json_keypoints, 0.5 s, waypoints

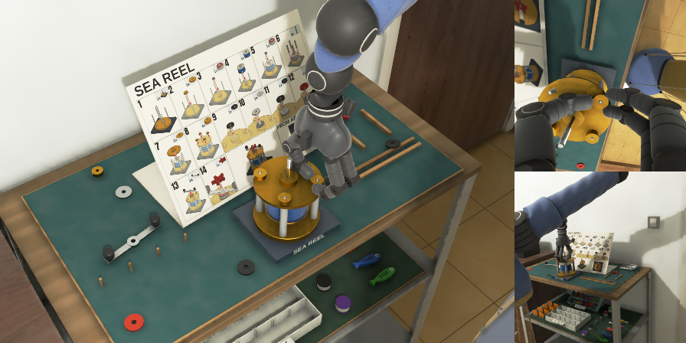R 577 -79 134, 0 0 -100, -100 1 0, 17, tips 0 -22 158, 15 18 160, -15 15 160. Base. Camera 54 594 1039, 49 -49 -72, -70 -72 1
{"arm": {"points": [576.8, -79.3, 253.6, 595.5, -79.2, 133.7, 559.0, -78.8, 133.6], "thumb": [0.0, -22.4, 158.3], "index": [15.2, 18.0, 160.0], "middle": [-15.2, 15.2, 160.2]}, "base": [0.0, 0.0, 0.000]}

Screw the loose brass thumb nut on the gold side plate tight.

{"arm": {"points": [577.5, -80.0, 253.8, 587.5, -82.1, 133.8, 568.1, -77.2, 133.8], "thumb": [0.0, -13.8, 154.0], "index": [15.2, 11.3, 156.8], "middle": [-15.2, 8.9, 156.4]}, "base": [0.1, 0.1, 0.000]}
